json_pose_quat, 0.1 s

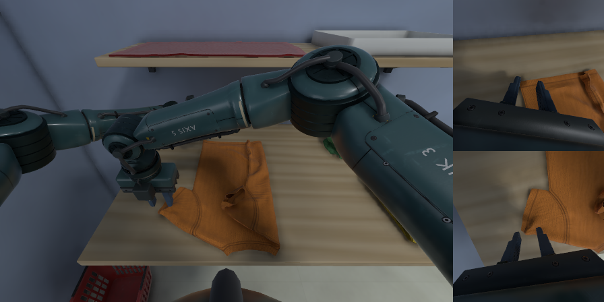R 388 164 833, 11 0 -99, 0 -100 0, 32. L 700 86 831, 63 -30 -71, -42 -91 1, 33. Base. Head 0 38. Camera 116 1 1205, 79 0 -62, 0 -100 0
{"right": {"position": [0.388, 0.164, 0.833], "rotation": [0.001, 0.998, 0.000, 0.055], "gripper": 0.032}, "left": {"position": [0.700, 0.086, 0.831], "rotation": [0.085, 0.904, -0.199, 0.368], "gripper": 0.033}, "base": [0.000, 0.000, 0.000], "head": [-0.001, 0.663]}

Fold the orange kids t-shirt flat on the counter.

{"right": {"position": [0.388, 0.164, 0.834], "rotation": [0.000, 0.998, 0.000, 0.055]}, "left": {"position": [0.700, 0.085, 0.831], "rotation": [0.084, 0.904, -0.200, 0.368]}, "base": [0.000, -0.001, 0.000], "head": [-0.002, 0.662]}
